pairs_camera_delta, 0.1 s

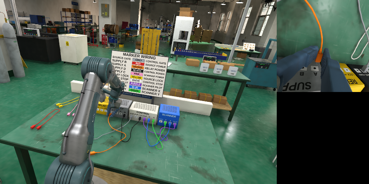R -216 166 1126, -32 84 44, -92 -38 6, 14. Base. Camera 1481, 8 -91 -41

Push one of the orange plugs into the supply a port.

position x=+1 y=-1 z=+5 grip=-14 | base forward=+0 left=+0 turn_left=+0.0
